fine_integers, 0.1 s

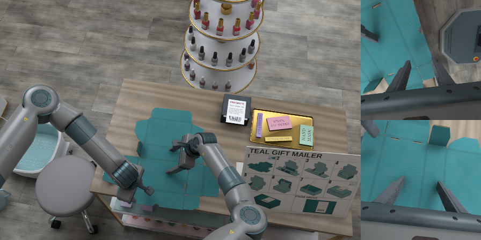R 633 -99 19, -14 48 -86, 96 28 0, 90. L 449 -37 58, 6 1 -100, -100 -6 -6, 56. Base. Camera 192 -352 1339, 42 20 -88, 40 -92 -1
63257,-9891,1882,-16156,-21465,-4370,8996,44861,-3667,5782,-22491,21224,-479,5626,0,0,0

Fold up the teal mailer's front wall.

62835,-9734,-94,-16195,-21531,-4299,9000,45068,-7080,2896,-24613,18773,-464,5625,1,-4,-3
